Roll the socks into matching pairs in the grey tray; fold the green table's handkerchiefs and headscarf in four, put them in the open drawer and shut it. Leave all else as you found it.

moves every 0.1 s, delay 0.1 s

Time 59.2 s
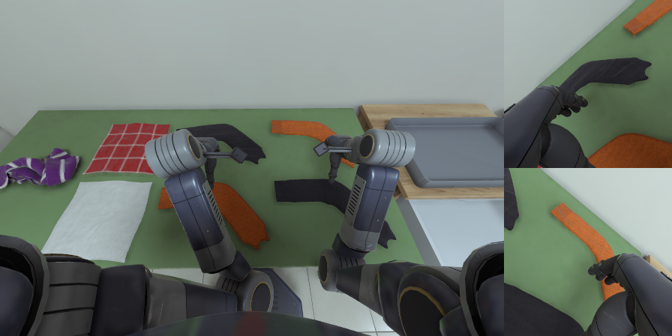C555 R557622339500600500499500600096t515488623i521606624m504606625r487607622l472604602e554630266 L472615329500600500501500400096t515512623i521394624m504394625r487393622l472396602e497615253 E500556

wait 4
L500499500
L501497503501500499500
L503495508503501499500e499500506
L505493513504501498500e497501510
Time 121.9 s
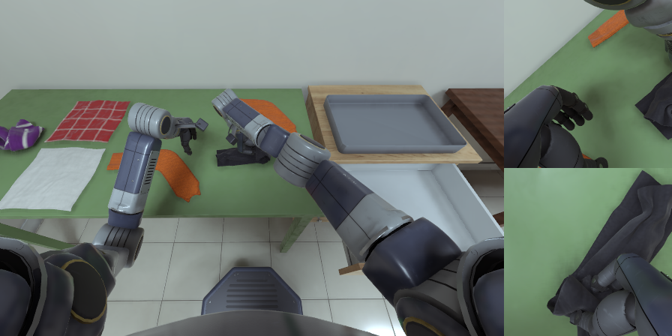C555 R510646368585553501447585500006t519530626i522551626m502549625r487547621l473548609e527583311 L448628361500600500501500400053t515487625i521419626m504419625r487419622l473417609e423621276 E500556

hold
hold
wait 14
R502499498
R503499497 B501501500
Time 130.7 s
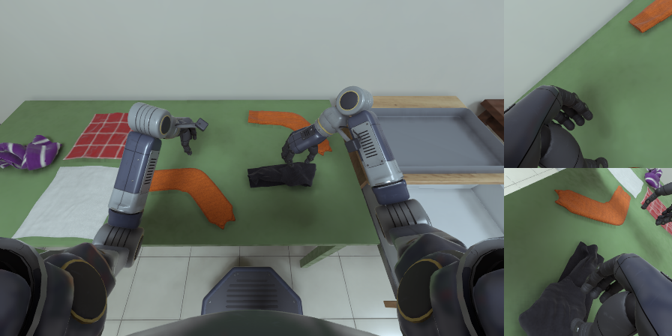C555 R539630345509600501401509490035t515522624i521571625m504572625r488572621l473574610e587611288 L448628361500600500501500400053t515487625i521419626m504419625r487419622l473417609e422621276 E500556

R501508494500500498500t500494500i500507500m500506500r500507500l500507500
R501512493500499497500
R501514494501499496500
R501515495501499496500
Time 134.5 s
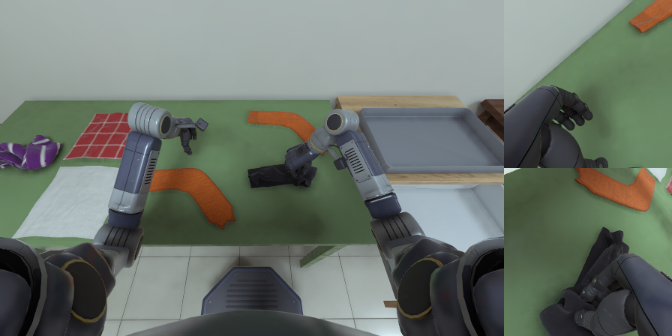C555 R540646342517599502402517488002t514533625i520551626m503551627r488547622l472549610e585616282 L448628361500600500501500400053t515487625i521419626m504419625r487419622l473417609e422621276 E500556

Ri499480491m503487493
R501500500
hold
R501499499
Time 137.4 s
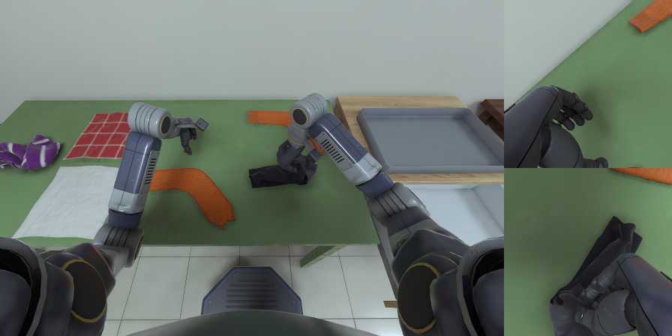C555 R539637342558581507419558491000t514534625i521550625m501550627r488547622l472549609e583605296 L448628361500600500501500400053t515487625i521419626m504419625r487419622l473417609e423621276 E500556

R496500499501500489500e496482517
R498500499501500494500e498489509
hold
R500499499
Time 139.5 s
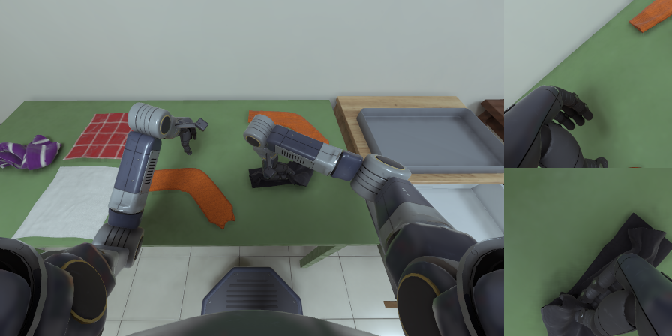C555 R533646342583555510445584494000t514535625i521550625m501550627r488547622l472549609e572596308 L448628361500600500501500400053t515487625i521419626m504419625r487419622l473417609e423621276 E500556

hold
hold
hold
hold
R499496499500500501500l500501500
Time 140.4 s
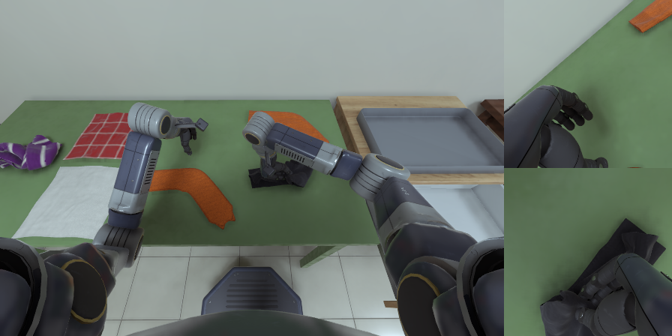C555 R530644342581559509442581493003t515537624i522555626m503555626r487555622l471556610e572596308 L448628361500600500501500400053t515487625i521419626m504419625r487419622l473417609e423621276 E500556

R498496499500500504500t500486501i499514499m501514500r501508499
R498496499500500504500t500494501i500506500m501507500r501505500l501506499
R498497499499500504500t500499500i500501500m500502500
R499497499499500504500m500499500
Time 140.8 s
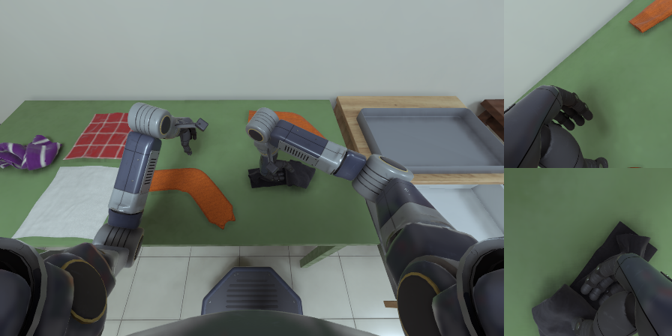C555 R529643342577564509437577493031t515524625i521570625m504570625r488568621l472570609e574596308 L448628361500600500501500400053t515487625i521419626m504419625r487419622l473417609e423621276 E500556

R499497498500500505500
R499496498500500507500i500499500
R500493499499500508500
R500491500499500510500
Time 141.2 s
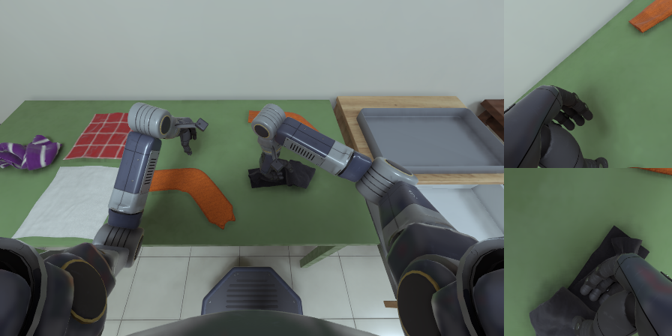C555 R529641341571570508430571492029t515525624i521569626m504569625r488569622l472571609e576597306 L448628361500600500501500400053t515487625i521419626m504419625r487419622l473417609e423621276 E500556

R500491499499500513500
R501490499499500514500
R502489499498500514500
R503490500498500515500e514504489
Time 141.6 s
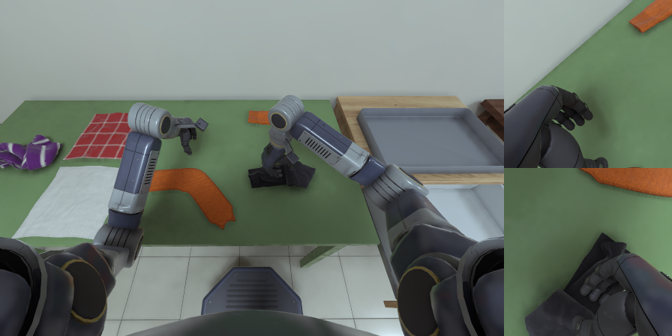C555 R528638341555583507418556491029t515525624i521568626m504569625r488569622l472571609e581599303 L448628361500600500501500400053t515487625i521419626m504419625r487419622l473417609e423621276 E500556

R503491500498500516500
R505491499498500516500
R506492499499500516500
R508493500499500516500
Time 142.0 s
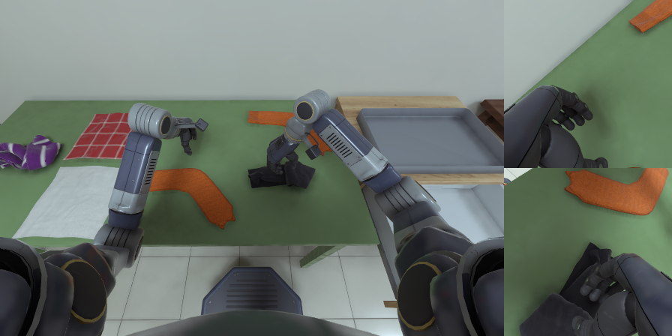C555 R529634341533594504406534489029t515525624i521568626m504569625r488569622l472571609e587602297 L448628361500600500501500400053t515487625i521419626m504419625r487419622l473417609e423621276 E500556

R509493500498500515500
R509494500498500514500
R508495499499500513500
R508496499499500511500
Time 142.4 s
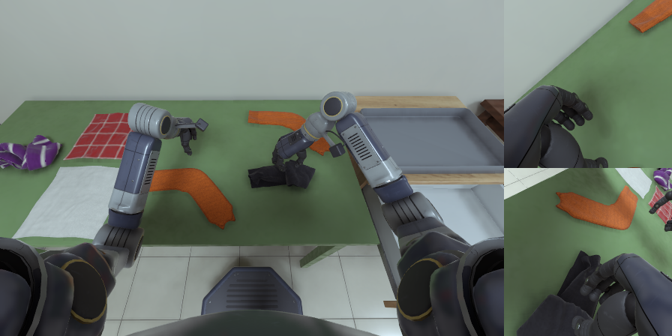C555 R531632342511599502401511488029t515525624i521568626m504569625r488569622l472571609e590607290 L448628361500600500501500400053t515487625i521419626m504419625r487419622l473417609e422621276 E500556

R507497499499500509500
R504498500499500505500
hold
R500499499
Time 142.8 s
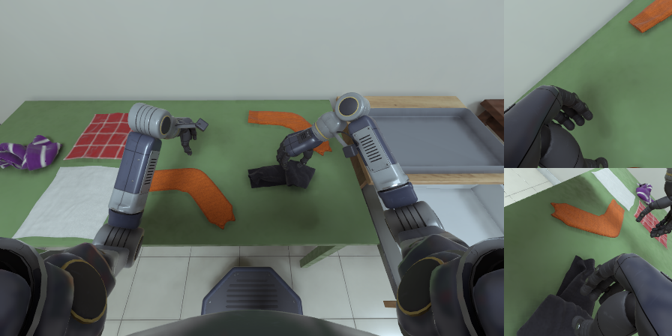C555 R533631342500600500401500488029t515525624i521568626m504569625r488569622l472571609e591609286 L448628361500600500501500400053t515487625i521419626m504419625r487419622l473417609e422621276 E500556

hold
R501500499t500496500i500504500m500504500r500504500l500504500
R508500498500504503500t500488500i500512500m500512500r500511500l500511500
R516500498501508505500r500511500l501509500
R521501498501510507500l501506500
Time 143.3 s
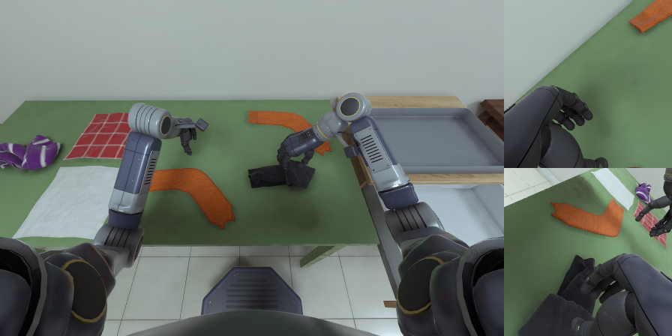C555 R535631342498600500400498491037t515521624i521573626m504573625r488573622l472576609e592610285 L448628361500600500501500400053t515487625i521419626m504419625r487419622l473417609e423621276 E500556

R523503498501511508500l500503500e505512476
R523505498501513509500e502513474
R520506498501514510500
R515508497501514510500
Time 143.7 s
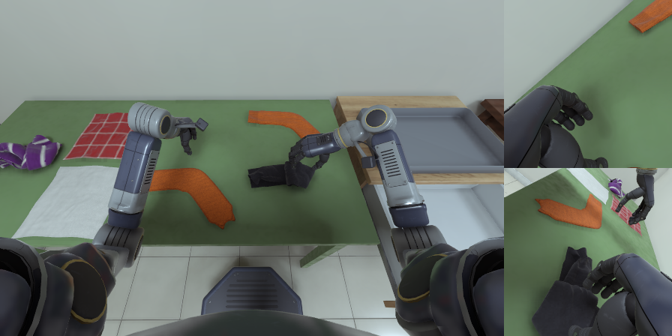C555 R544632342486599503401486508052t515513624i521580626m504581625r488580622l472583609e593616274 L448627361500600500501500400053t515487625i521419626m504419625r487419622l473417609e422621276 E500556

R511510497501514510500
R506511497501511507500
R501513498501507504500
R500517498501505503500
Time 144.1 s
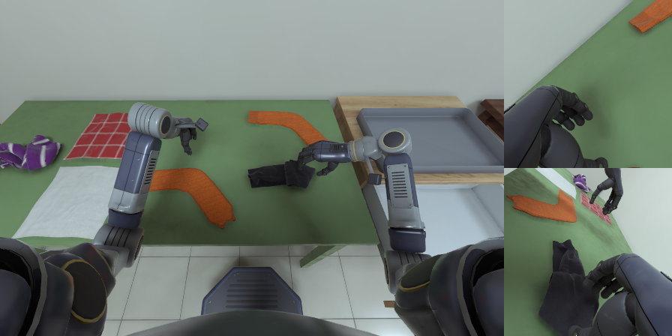C555 R549636341473596509408471527052t515513624i521580626m504581625r488580622l472583609e587623262 L448628361500600500501500400053t515487625i521419626m504419625r487419622l473417609e422621276 E500556

R500519498501504503500
R500518498501503503500
R500515498501503502500
R500508499
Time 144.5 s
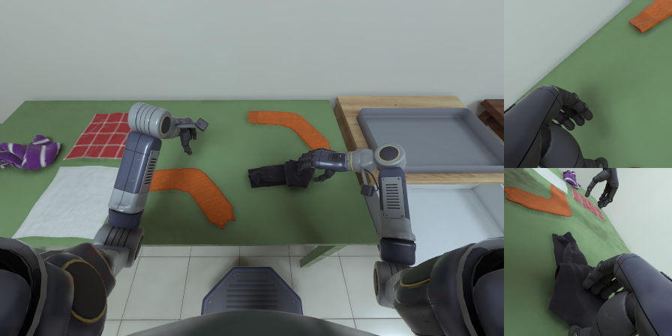C555 R549644341469594512412466533052t515513624i521580626m504581625r488580622l472583609e582627257 L448628361500600500501500400053t515487625i521419626m504419625r487419622l473417609e422621276 E500556

R500502499500500500500
hold
hold
R499500499t500505500i500495500m500496500r500496500l500495500
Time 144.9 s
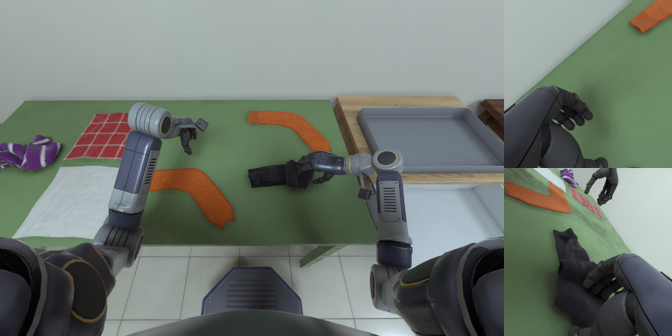C555 R549647341468594513413466534052t515513624i521580626m504581625r488580622l472583609e580628256 L448628361500600500501500400053t515487625i521419626m504419625r487419622l473417609e422621276 E500556

Rt500506500m500495500r500495500l500494500
R499500499i500495500m500495500r500495500l500494500
R499500500t500504500i500494500m500495500r500495500l500494500
R498501500t500504500i500494500m500495500r500495500l500494500
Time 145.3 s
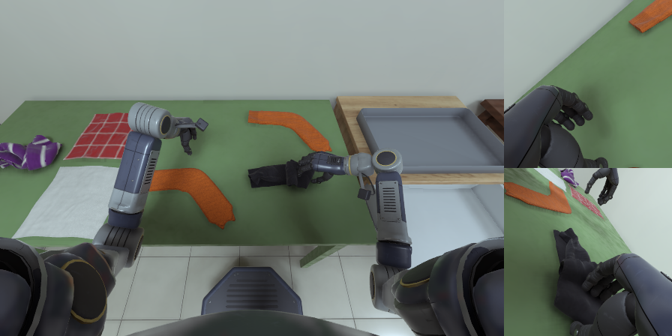C555 R549647341468594512412466534042t515518624i521575626m504575625r488575622l472576609e580628256 L448628361500600500501500400053t515487625i521419626m504419625r487419622l473417609e422621276 E500556

Ri500494500m500495500r500495500l500494500
R499501499t500504500i500494500m500495500r500495500l500495500
Rt500504500i500494500m500495500r500495500l500495500
R499500500t500504500i500494500m500495500r500495500l500495500
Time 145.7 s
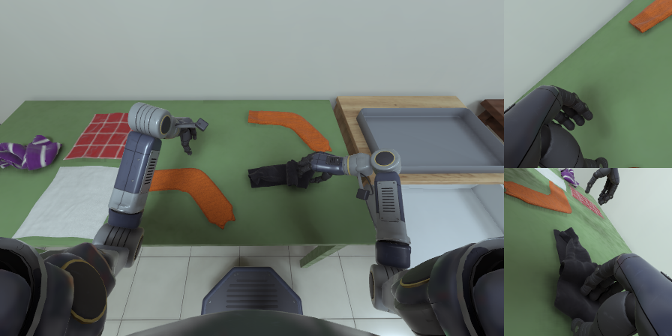C555 R548648341468594512412466534031t515523624i521567626m504569625r488569622l472569609e580628256 L448628361500600500501500400053t515487625i521419626m504419625r487419622l473417609e422621276 E500556

R499500500t500504500i500494500m500495500r500495500l500495500
R499501499t500505500i500494500m500495500r500495500l500495500
R499501499t500505500i500493500m500495500r500495500l501495500
R499500500t500505500i500493500m500495500r500495500l501495500
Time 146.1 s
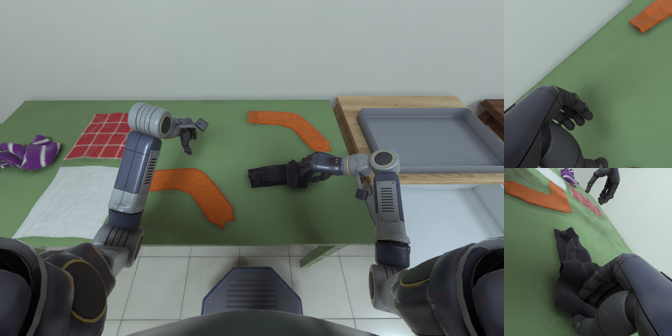C555 R548648341468594512412466534019t515528624i521560626m504563626r488563622l472563609e580628256 L448628361500600500501500400053t515487625i521419626m504419625r487419622l473417609e422621276 E500556

R498500500t500505500i500493499m500494500r500495500l500495500
Rt500505500i500492499m500494500r500495500l500495500
R499501499t500505500i500493499m500494500r500495500l500495500
Rt500506500i500493499m500494500r500494500l500495500
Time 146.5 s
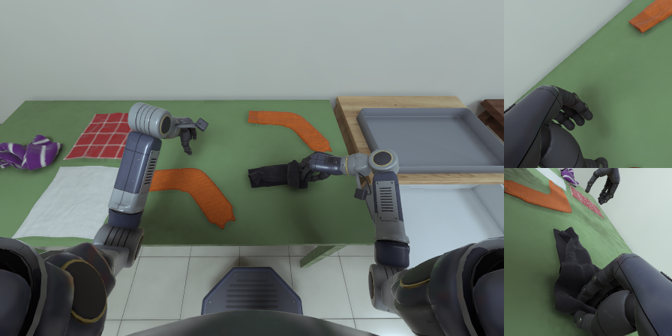C555 R547648341468594513412466534008t515532625i521553626m504556626r488557622l472557609e580628256 L448628361500600500501500400053t515487625i521419626m504419625r487419622l473417609e422621276 E500556

Rt500507499i500494498m500494499r500494500l500495500
Rt500509499i500497499m500493499r500494500l500495500
Rt501506499i499497499m500497499r500495499
Rt502518494i498490496m500494497
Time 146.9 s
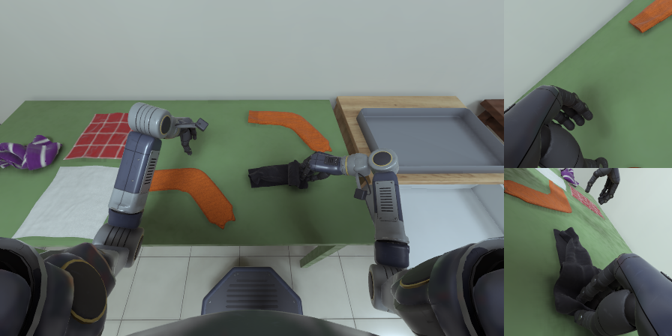C555 R547648341468594513412466534004t515533626i522552626m504553627r488550622l472550609e580628256 L448628361500600500501500400053t515487625i521419626m504419625r487419622l473417609e422621277 E500556

Rt503531488i498482493m501490495
Rt505539481i497477489m501488493
hold
Rt506537482r500498500
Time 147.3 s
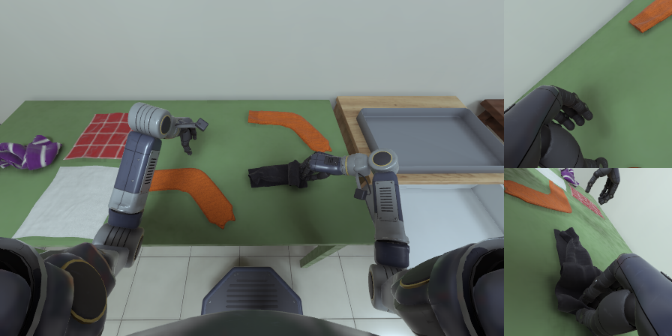C555 R547648341468594513412466534002t514535625i520553626m503552626r487549622l472549609e580628256 L448628361500600500501500400053t515487625i521419626m504419625r487419622l473417609e422621277 E500556

hold
hold
R499496499499498496500
R497492500497497492500
R496489501497496490500
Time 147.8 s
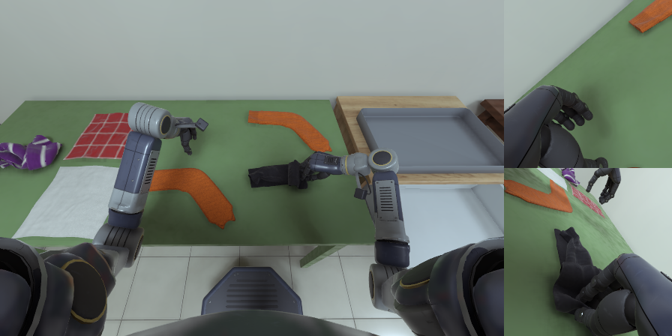C555 R547648341470595512411468533002t515535625i522552626m502552626r487549623l472549609e581627257 L448628361500600500501500400053t515487625i521419626m504419625r487419622l473417609e422621277 E500556

R496487501497495489500i496478490e518488518
R494487500496494488500e519486521
R493488500496494488500e516485524
R492489500497494487500
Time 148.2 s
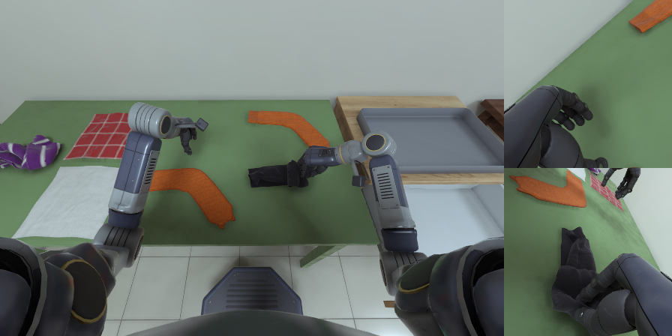C555 R546643342486599505405485527002t515535625i522552626m502552626r487548623l472549609e588622265 L448628361500600500501500400053t515487625i521419626m504419625r487419622l473417609e422621276 E500556

R491489500497494485500
R489488500497493485500
R488489500498493484500
R486491500498493483500
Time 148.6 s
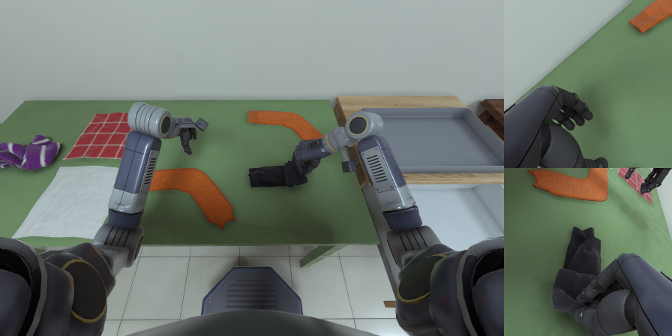C555 R542638342508600499402508518002t515535625i522551626m502552626r487548622l472549609e592615277 L448627361500600500501500400053t515487625i521419626m504419625r487419622l473417609e422621276 E500556

R485491500498492484500
R484493500498492484500
R483496499498493483500
R483500498499494482500
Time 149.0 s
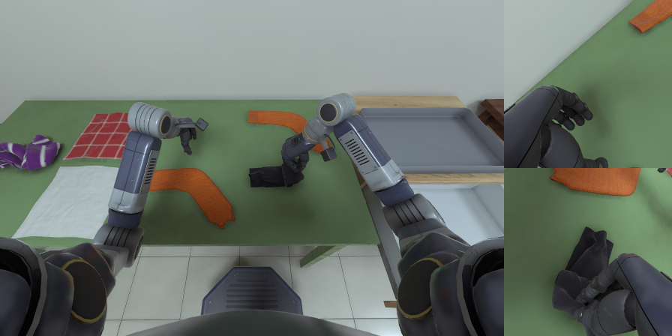C555 R537634342533594499406533506001t516535625i522551626m502551625r487548622l472549609e590606291 L448627361500600500501500400053t515487625i521419626m504419625r487419622l473417609e422621276 E500556

R482502498500494483500
R482504498500494483500
R482506498501494483500
R482507497501494484500
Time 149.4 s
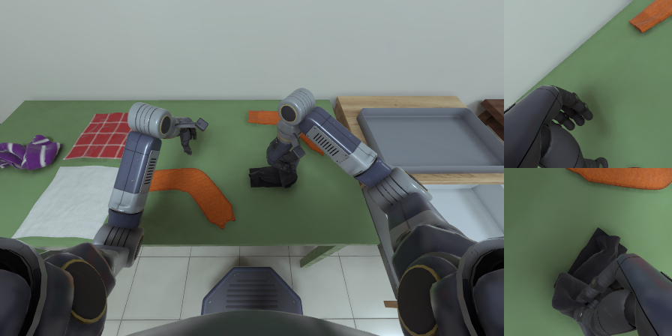C555 R530635342558582503418558497001t516535625i522551626m502551625r487547622l472549609e581599303 L448627361500600500501500400053t515487625i521419626m504419625r487419622l473417609e422621276 E500556

R483508497501495485500e474488517
R486509498501496488500
R488509498501497492500
R490510498501498494500
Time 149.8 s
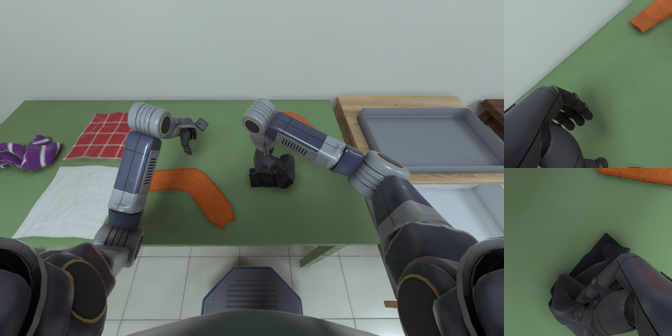C555 R523638341574566509434575492001t516535625i522551626m502551625r487547622l472549609e570595310 L448627361500600500501500400053t515487625i521419626m504419625r487419622l473417609e423621276 E500556

R491511498501498495500i497479490
R493511498501498495500
R494509498501499496500m502490495
R497505498
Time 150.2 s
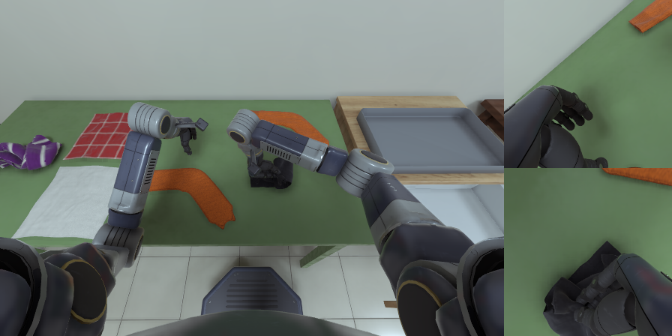C555 R519642341580559512442581492001t516535625i521551626m502551625r487547622l472549609e563595311 L448627361500600500501500400053t515487625i521419626m504419625r487419622l473417609e423621276 E500556

hold
R501500499500500500500
hold
hold
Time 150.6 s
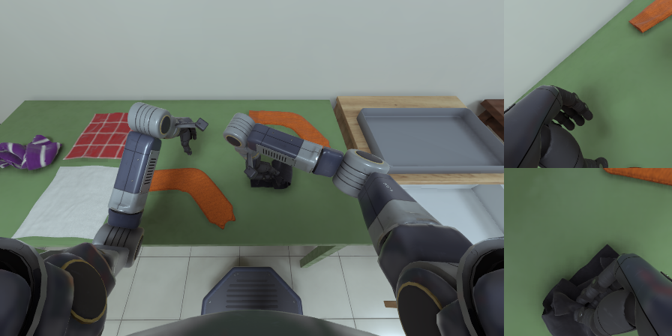C555 R519644341581558512443582492001t516535625i521551626m502551625r487547622l472549609e562595311 L448627361500600500501500400053t515487625i521419626m504419625r487419622l473417609e423621276 E500556

hold
R497501498500500499500
R494503498500500498500
R494503499500500498500
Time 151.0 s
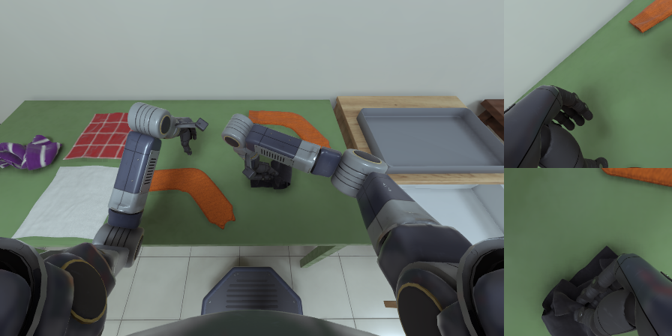C555 R517644341581557512444582492001t516535625i521551626m502551625r487547622l472549609e561595311 L448627361500600500501500400053t515487625i521419626m504419625r487419622l473417609e423621276 E500556

R494502499500500498500
R496501499
hold
R501500499
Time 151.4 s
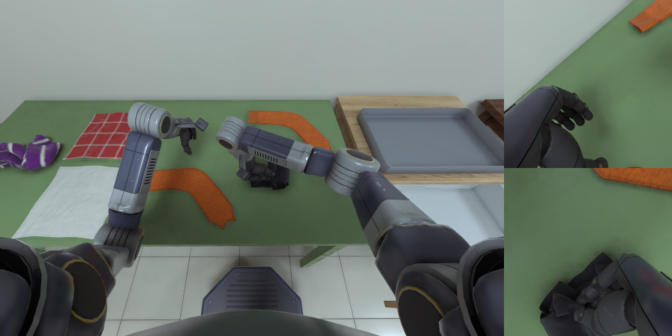C555 R515645341583555512446584492001t516535625i521551626m502551625r487547622l472549609e557595312 L448628361500600500501500400053t515487625i521419626m504419625r487419622l473417609e423621276 E500556

hold
hold
hold
R499496499500500502500t503534484i498482491m502493496r500502500l500501500
R498493499500500503500t501517493i500496498m502502499r499510501l499507501
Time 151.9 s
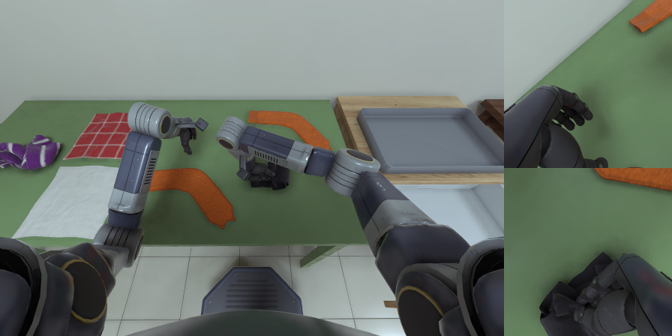C555 R515645341583555512446584492001t516535625i521551626m502551625r487547622l472549609e557595312 L448627361500600500501500400053t515487625i521419626m504419625r487419622l473417609e423621276 E500556

R498493499500500504500t499497498i500511499m501512500r500515500l499518501
R498494499500500504500t499489500i499516500m501512500r500515500l500520500
R498495499499500504500t499486500i499514499m501515500r501509499l501513499
R498495499499500504500t499490500i499510499m501509500r500508499l501506499
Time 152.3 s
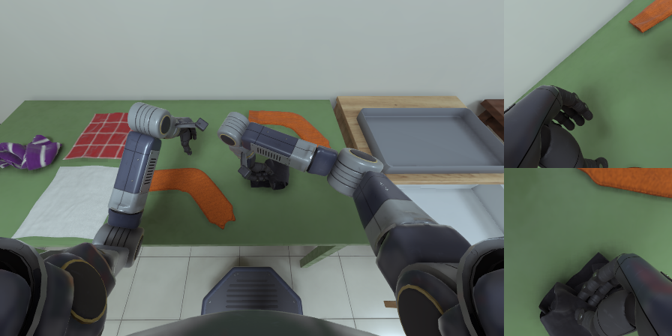C555 R514643340580559512441581491012t515533624i521560625m503561625r487561622l471565610e559595312 L448627361500600500501500400053t515487625i521419626m504419625r487419622l473417609e423621276 E500556

R498496499500500504500t500497500i500503500m501504500
R499497499500500504500r500504500
R499497498499500504500t500501500
R499497498499500504500t500501500i500499500
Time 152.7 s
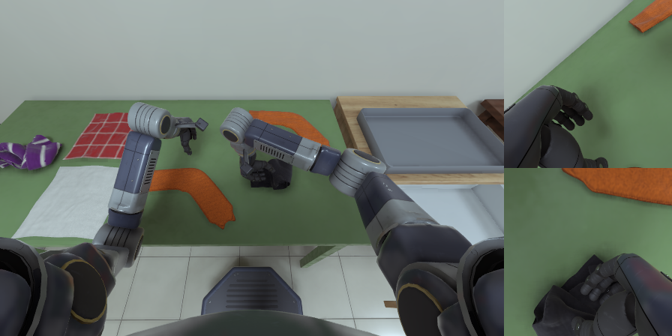C555 R513642340576564512436577491030t515524624i521569625m504569625r487569621l472571609e560595311 L448627361500600500501500400053t515487625i521419626m504419625r487419622l473417609e423621276 E500556

R500496499499500506500
R500493500499500509500
R500491499499500511500
R501490499498500512500
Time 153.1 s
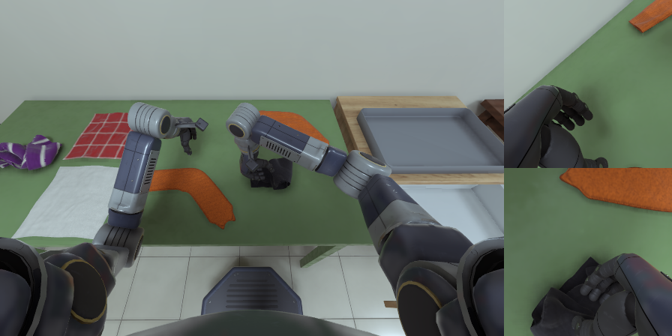C555 R512640340569572510429570489029t515525624i521568626m504569625r487569621l472571609e564596310 L448627361500600500501500400053t515487625i521419626m504419625r487419622l473417609e423621276 E500556

R501489499498500514500e517503494
R502489499498500515500
R503489500498500515500
R504490499498500516500
